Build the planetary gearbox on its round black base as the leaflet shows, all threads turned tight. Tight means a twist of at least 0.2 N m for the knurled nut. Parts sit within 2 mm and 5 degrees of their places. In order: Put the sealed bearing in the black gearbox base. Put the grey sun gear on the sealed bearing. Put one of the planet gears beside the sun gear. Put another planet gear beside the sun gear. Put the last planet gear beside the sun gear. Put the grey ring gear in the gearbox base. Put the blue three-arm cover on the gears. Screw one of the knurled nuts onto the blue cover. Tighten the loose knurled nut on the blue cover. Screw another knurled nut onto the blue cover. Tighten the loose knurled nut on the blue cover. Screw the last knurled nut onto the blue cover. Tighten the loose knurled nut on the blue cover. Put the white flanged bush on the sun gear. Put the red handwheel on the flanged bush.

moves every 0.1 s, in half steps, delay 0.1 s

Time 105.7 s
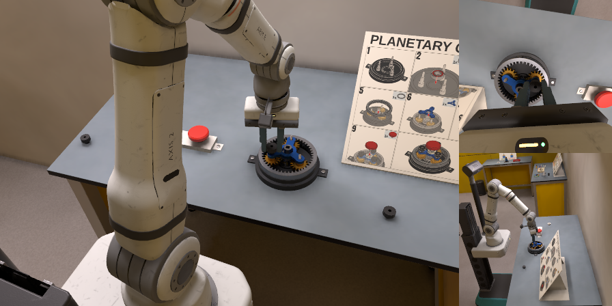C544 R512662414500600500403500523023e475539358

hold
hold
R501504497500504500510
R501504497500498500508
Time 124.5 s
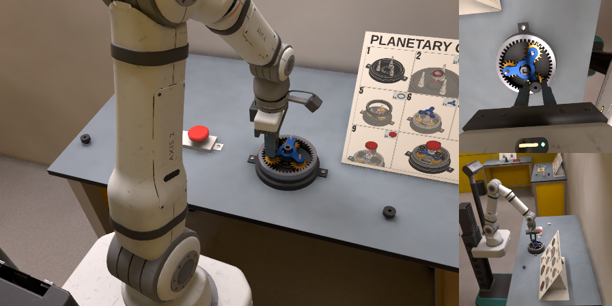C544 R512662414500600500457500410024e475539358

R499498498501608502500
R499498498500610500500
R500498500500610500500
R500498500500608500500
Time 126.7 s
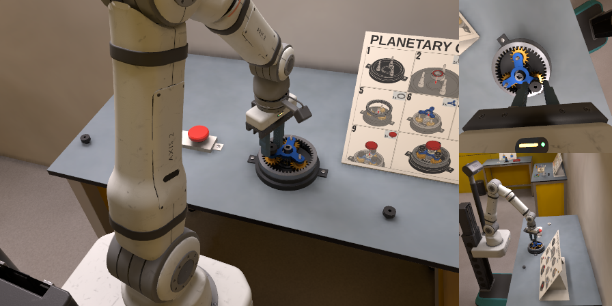C544 R512662414500600500433500426031e475539358

R500500500500400500500
R500500500500400500500
R500500500500400500500
R500500500500400500500
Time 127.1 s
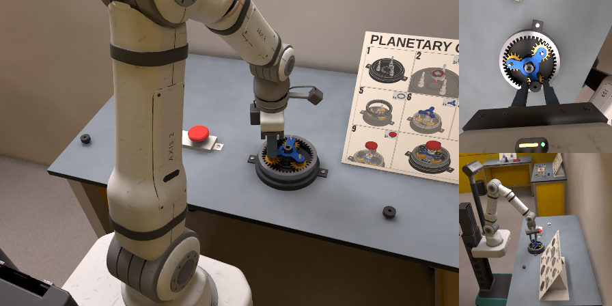C544 R512662414500600500503500400031e475539358

R500500500499400498500
R500500500499400498500
R500498500500400500500
R500498500500400500500
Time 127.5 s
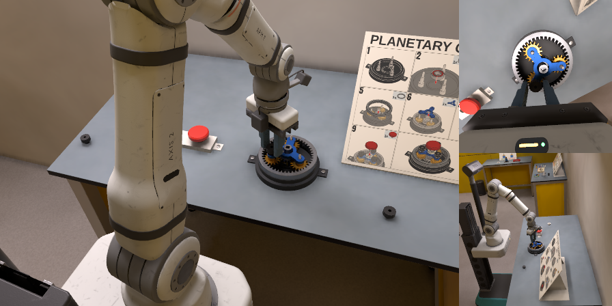C544 R512662414500600500571500429031e475539358

R500500500500400500500
R499500498500398500500
R502500499500400500500
R500500500500400500500
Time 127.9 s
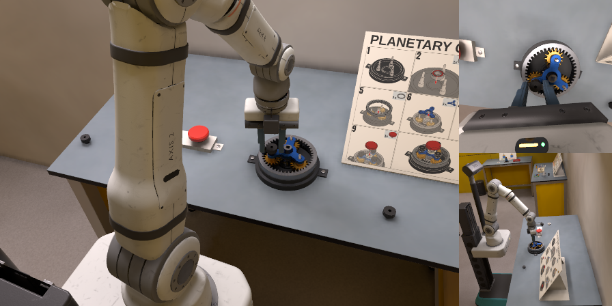C544 R512662414500600500600500498031e475539358

R500500500500400500500
R500500500500400500500
R500500500499400498500
R500500500499406498482
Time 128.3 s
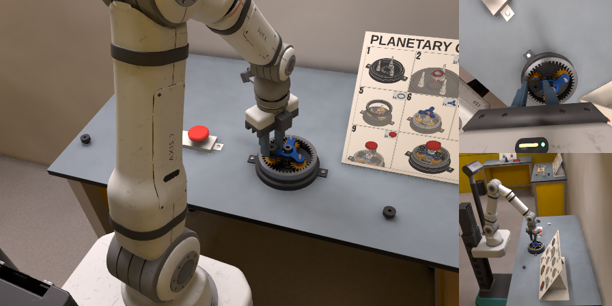C544 R512662414499600500574501568031e475539358

R500498500500436500500
hold
R499498498500534500500
R499498498500582500500
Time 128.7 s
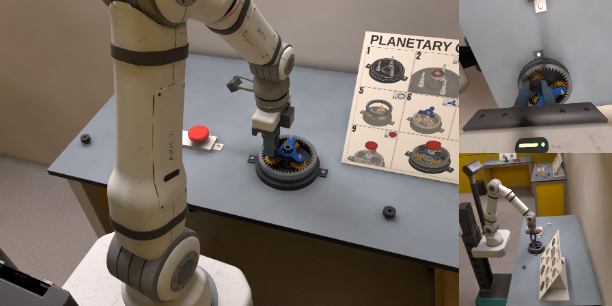C544 R512662414500600499547501588023e475539358

R499498498502602499500
R499498498502604499500
R499498498500604500500
R499498498500604500500
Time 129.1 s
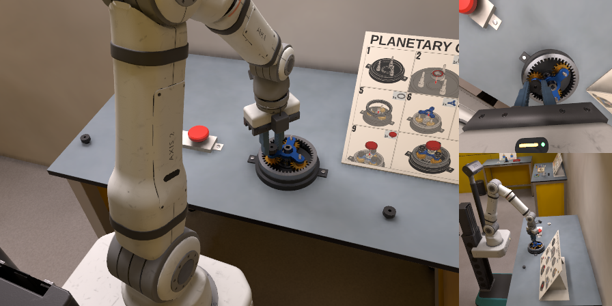C544 R512662414500600500595500533023e475539358

R499498498500604500500
R499498498500604500500
R499498498500604500500
R499498498500604500500
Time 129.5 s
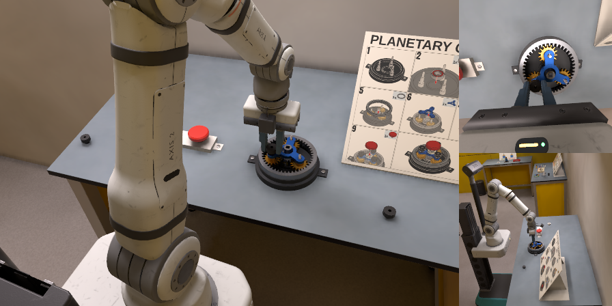C544 R512662414500600500590500456023e475539358

R499498498500604500500
R499498498500604500500
R499498498500604500500
R499498498500604500500
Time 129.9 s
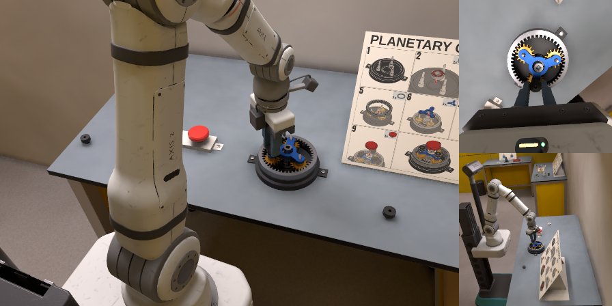C544 R512662414500600500532500405023e475539358

R499498498500604500500
R499498498500606500500
R499498498500606500500
R502498499500606500500
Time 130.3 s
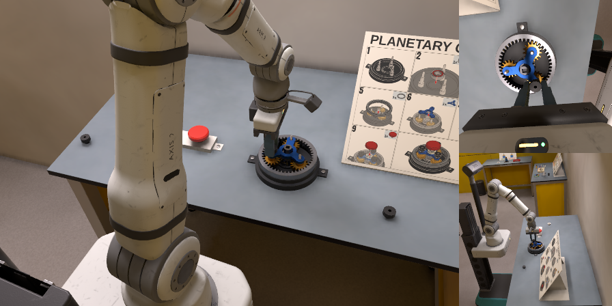C544 R512662414500600500456500410024e475539358

R501498497500606500500
R499498498500606500500
R500500500500606500500
R500500500500600500500
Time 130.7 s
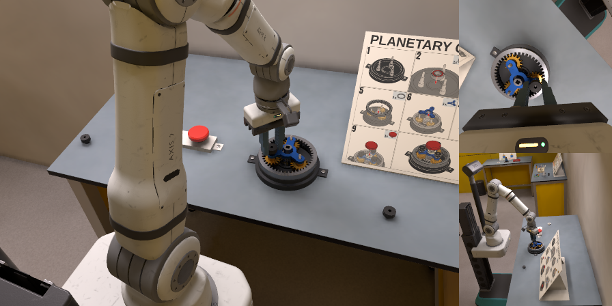C544 R512662414500600500405500468025e475539358

R500500500500568500500
R500500500500534500500
hold
R500500500500504500500
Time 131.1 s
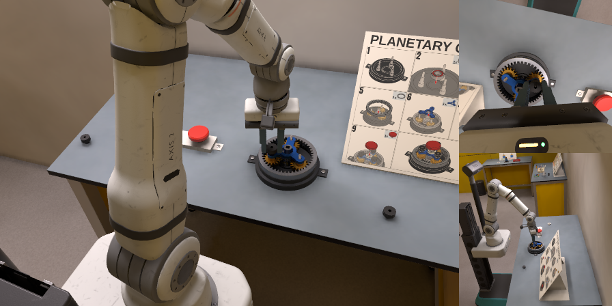C544 R512662414500600500400500510024e475539358

hold
hold
R500500500500526500500
R500500500500546500500
R500500500500534500500
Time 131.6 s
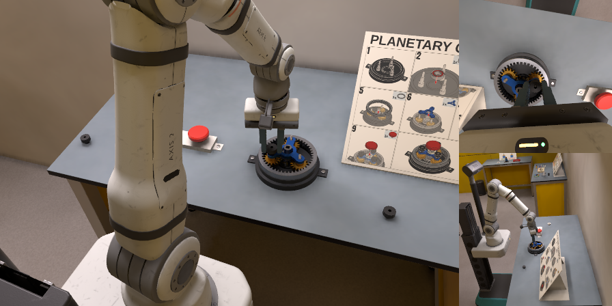C544 R512662414500600500402500518024e475539358

hold
hold
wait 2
R500498500500502500510
R500498500500502500508
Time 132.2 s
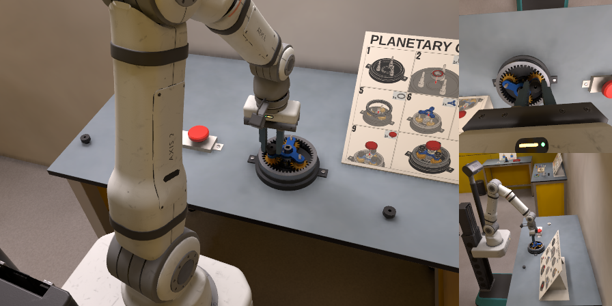C544 R512662414500600500405500532023e475539358

hold
hold
R500492500
R500478500
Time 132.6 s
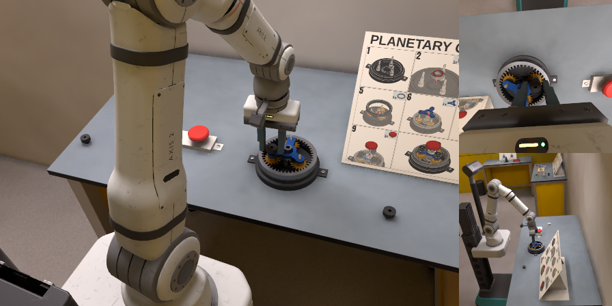C544 R512662414500600500405500533031e475539358

R507468493500492500514
R518464480500480500500
R532474469500470500500
R545492463500466500500
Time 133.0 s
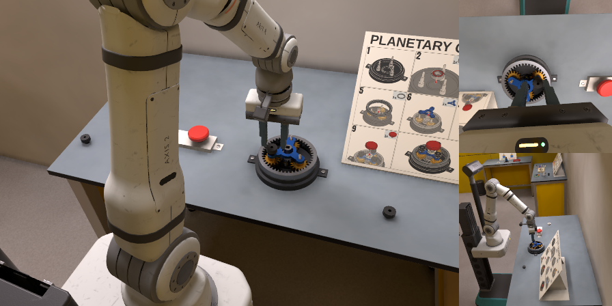C544 R514656412500600500403500526036e473538353

R552506460500466500500
R557510459500466500500
R559510458499466498500
R559510462499466498500
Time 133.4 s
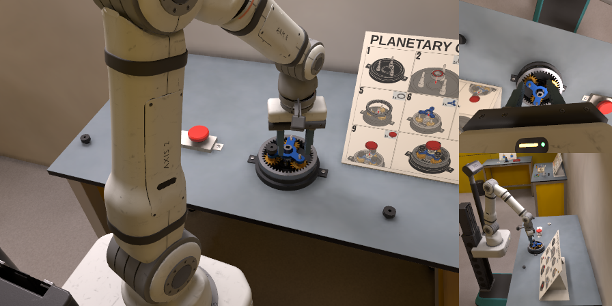C544 R525656403499600500400499500045e476538351

R560510464499466498500
R560510464500464500500
R560508464500464500500
R560508464499466498500
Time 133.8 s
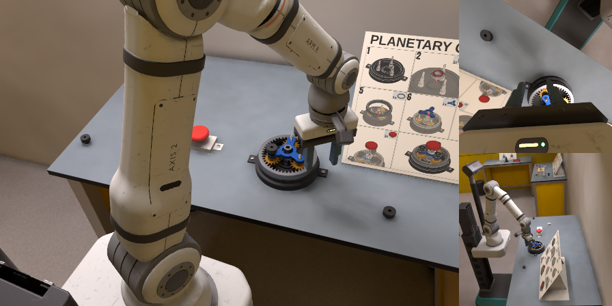C544 R538658395499600500404499474045e482539351

R559510462499466498500
R560510464499466498500
R560512464500466500500
R559512465500466500500
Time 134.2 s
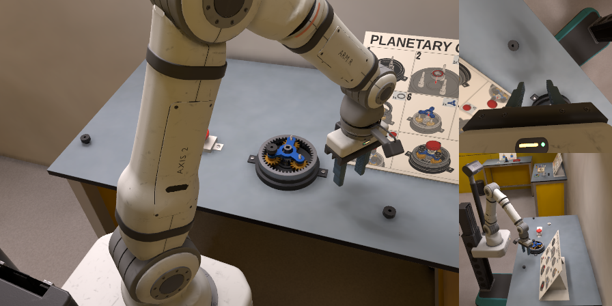C544 R551660387500600500414500449045e490541351

R559514465499466498500
R559520465499464498500
R550526471500470500500
R536534478500482500500
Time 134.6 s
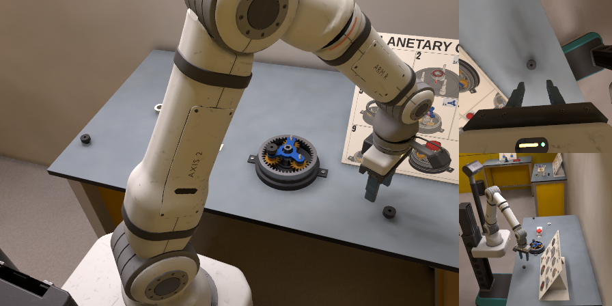C544 R564664379500600500430499428045e499545351

R520534487499490498500
R508526494
R502514499
hold
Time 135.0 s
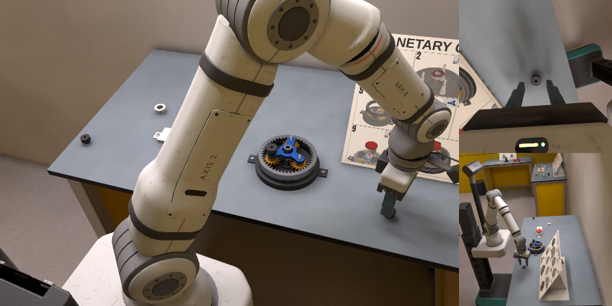C544 R570671376500600500438499422045e506548352

hold
hold
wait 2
R500512500
R501522497
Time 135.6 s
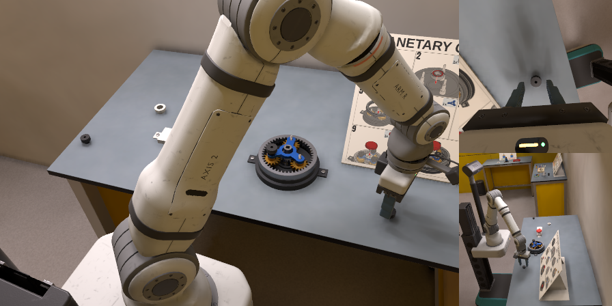C544 R569671376500600499437499422045e506548352

R501522497
R501516497
hold
R500502500
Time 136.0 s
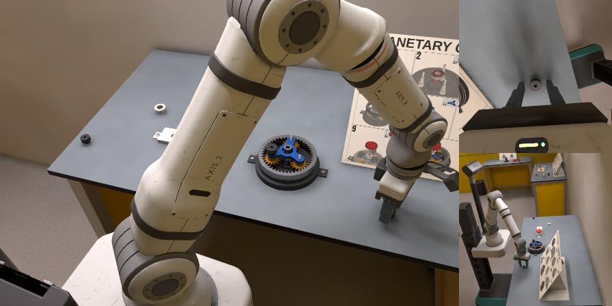C544 R570676375500600499437499422045e509550353

R500500500502500499467
hold
hold
hold
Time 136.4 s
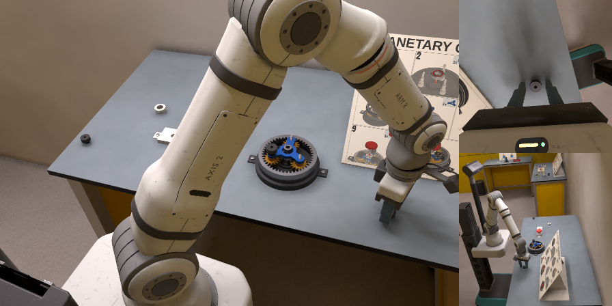C544 R570676375500600500437500422037e509550353

hold
hold
hold
hold
R498484501500498500500
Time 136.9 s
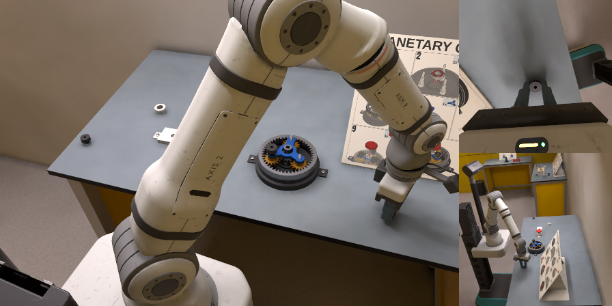C544 R570676375500600500437500422024e509550353

R493468504500492500500
R480460516500480500500
R465460526498472501500
R456464535498468501500
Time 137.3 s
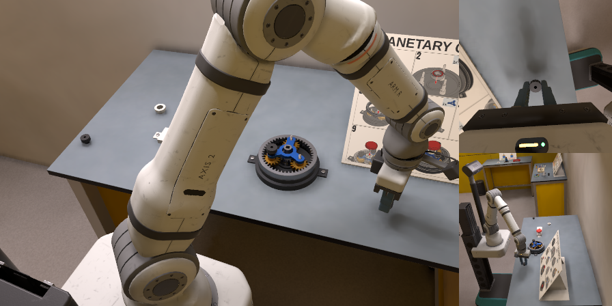C544 R567669378500600500446500416024e505547352

R453468537501466502500
R451472538501464502500
R449474539500464500500
R448476540500466500500
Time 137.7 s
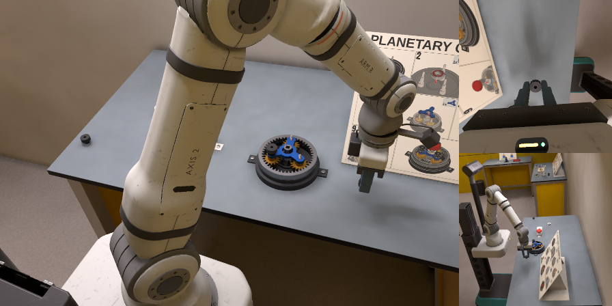C544 R556662386500600500470500405024e495543353

R448478540501466502500
R449478539501466502500
R449478539500466500500
R448478540500464500500
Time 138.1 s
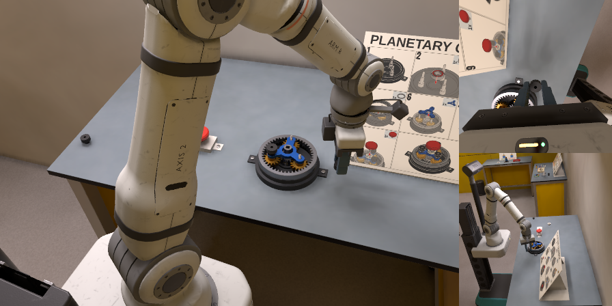C544 R545658395500600500496500400024e487541353

R448480540501464502500
R448482540501466502500
R448488540500468500500
R456504535500476500500
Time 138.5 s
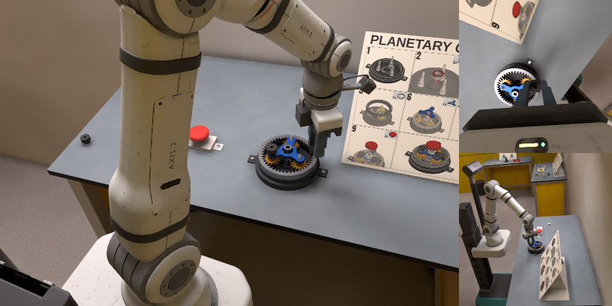C544 R533653404500600500522500402024e480539353

R468520524501484502500
R483524511
R495518503500492500500
R500510500500458500500
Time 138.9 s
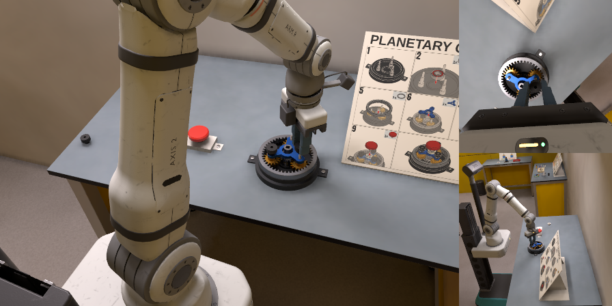C544 R527657408500600500532500405024e479539355

R502504499500422500500
R502500499500406500500
R500498500500402500500
R500498500500402500500
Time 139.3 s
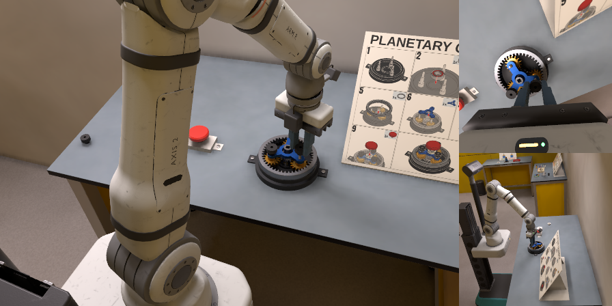C544 R527658408500600500579500439024e479539356

R500500500500402500500
R500500500500402500500
R500500500500402500500
R500500500500402500500
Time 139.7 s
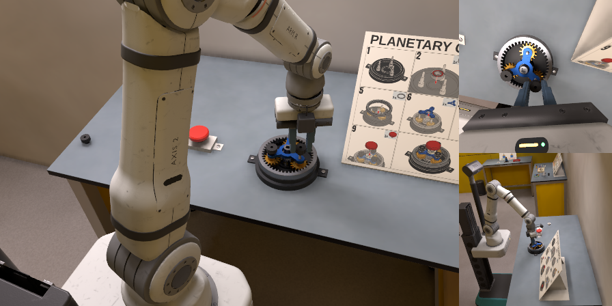C544 R527658408499600500600501509024e480539356

R500500500502402499500
R500498500502402499500
R500498500499402498500
R500500500499402498500
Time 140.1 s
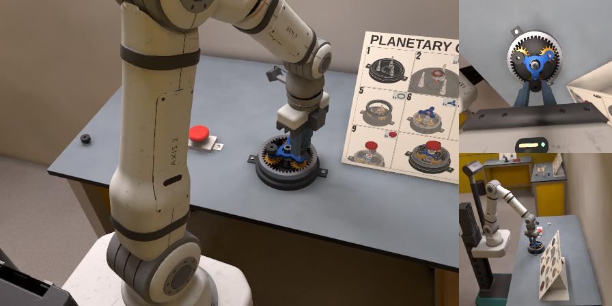C544 R527658408500600500567500574024e479539356

R500500500500402500500
R500500500500402500500
R500500500500402500500
R500500500500402500500
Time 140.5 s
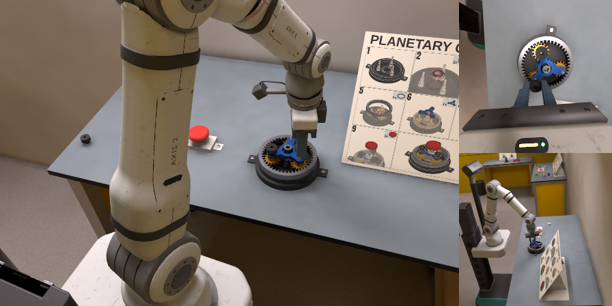C544 R527658408500600500499500600024e479539356

R500498500500408500500
R500498500500438500500
R500500500500470500500
hold
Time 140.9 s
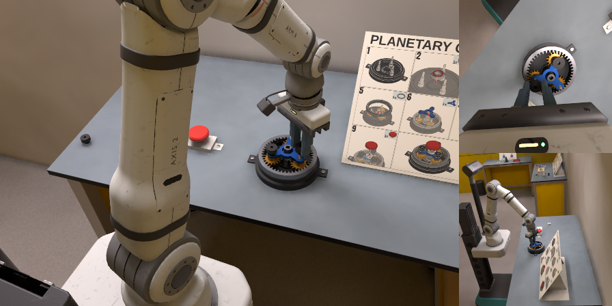C544 R527658409500600500446500584024e479539356

hold
R500500500500500500500
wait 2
R499502498
R499504498
R500508500
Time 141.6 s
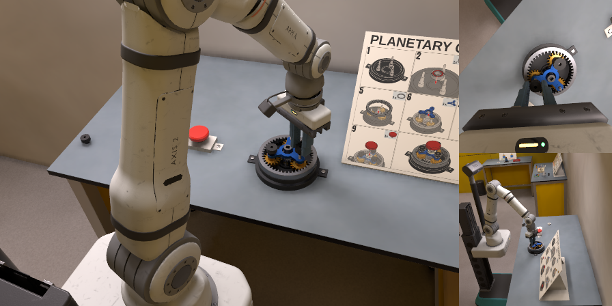C544 R527658408500600500444500583024e479539356

R500510500
R500512500
R502512499500506500500
R502508499500546500500
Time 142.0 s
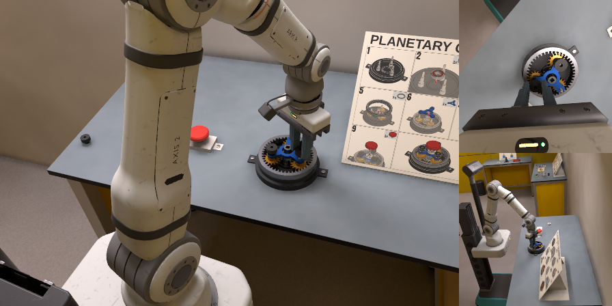C544 R527660408500600500444500583024e480540357

R502502499500586500500
R502502499500606500500
R502502499500610500500
R502502499500610500500
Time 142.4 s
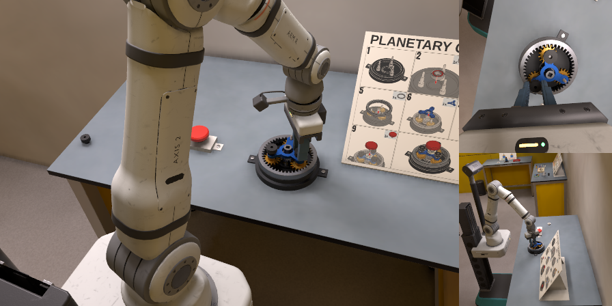C544 R527661408500600500494500600024e481540357

R502502499500610500500
R502502499500610500500
R502502499500610500500
R502502499500610500500
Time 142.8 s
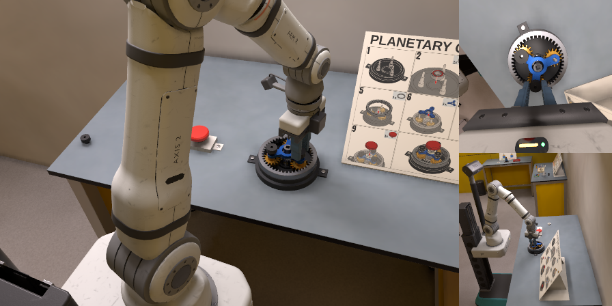C544 R527661409500600500570500572024e481540357

R501502497500610500500
R501502497500610500500
R501502497500612500500
R501502497500612500500
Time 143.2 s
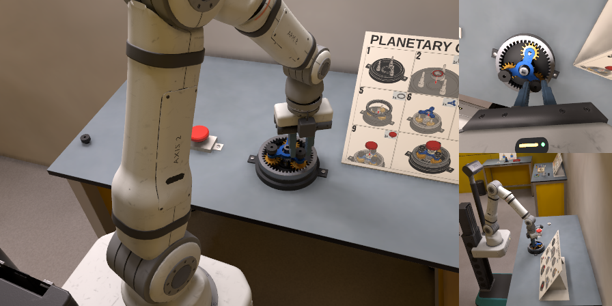C544 R527661409500600500600500498024e481540357

R501502497500610500500
R501502497500610500500
R501502497500610500500
R499502498500610500500
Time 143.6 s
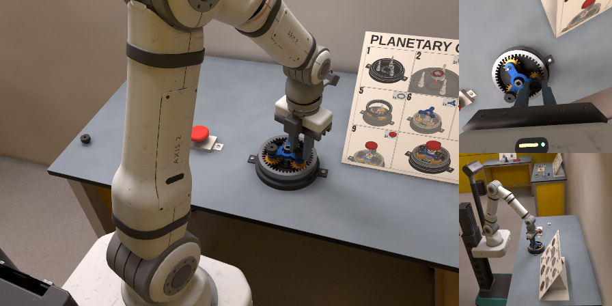C544 R528661409500600500565500424024e481540357

R499502498500610500500
R499502498500610500500
R499502498501610502500
R499502498501610502500
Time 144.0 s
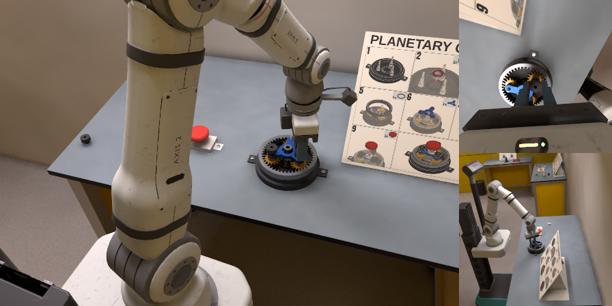C544 R528661408500600500489500401024e481540357

R500502500500610500500
R500502500500610500500
R500502500500610500500
R500502500500610500500
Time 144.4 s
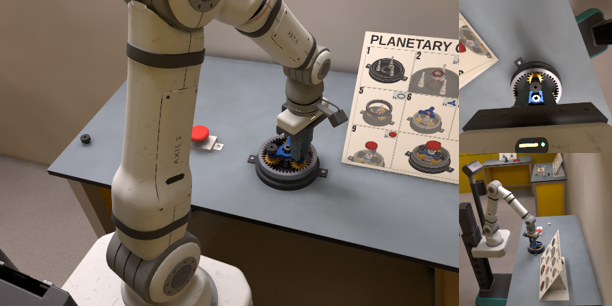C544 R528661408500600500419500441024e481540357

R500502500500610500500
R500502500500610500500
R500502500500602500500
R500502500500564500500
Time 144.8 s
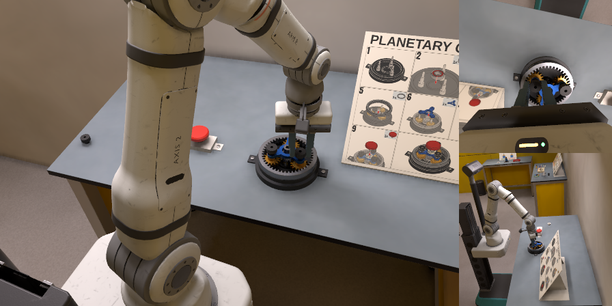C544 R527661408500600500402500520024e481540357

R502502499500524500500
hold
hold
R502502499500502500510
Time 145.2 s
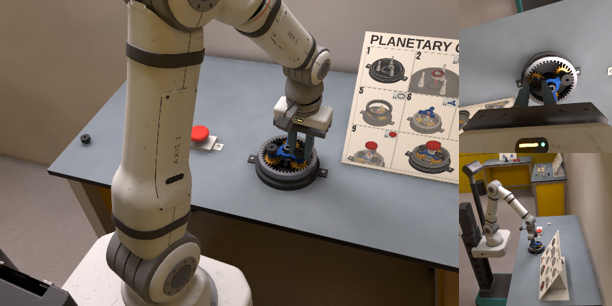C544 R527661408500600500412500547024e481540357

R502502499500498500507
R502502499500458500500
R500502500500414500500
R498500501500396500500
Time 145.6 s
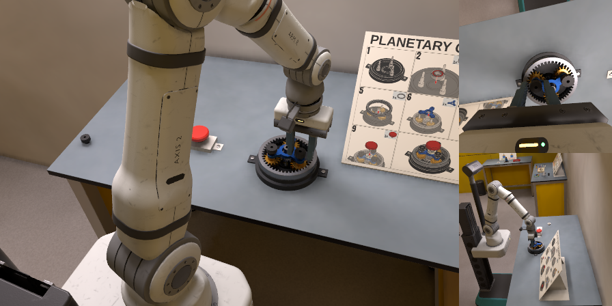C544 R528662408500600500407500536032e481540358

R500500500500392500500
R500500500500392500500
R500500500500392500500
R500500500500390500500
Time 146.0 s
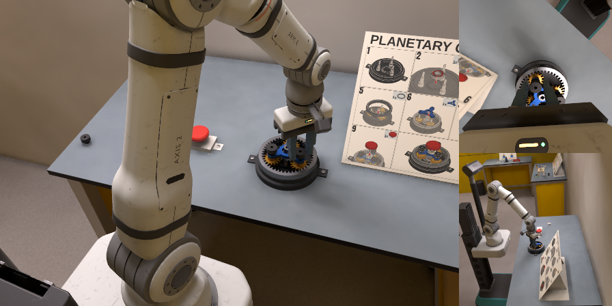C544 R528662408500600500409500458031e481540358

R500500500500390500500
R500498500500392500500
R500498500500392500500
R500500500500392500500
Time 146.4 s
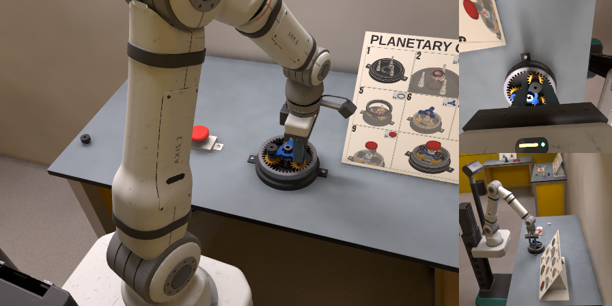C544 R528662408500600500470500405031e481540358

R500500500500392500500
R500500500500392500500
R500500500500392500500
R500500500500392500500
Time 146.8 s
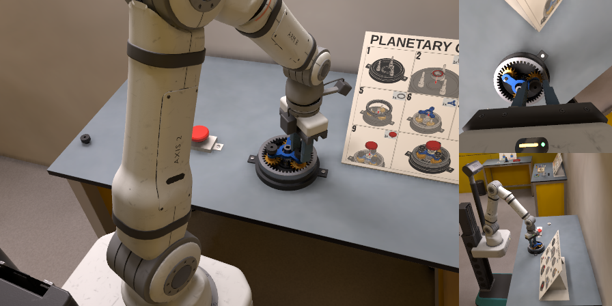C544 R528662408500600500550500413031e481540358

R500500500500390500500
R500500500500390500500
R500500500500392500500
R500500500499392498500
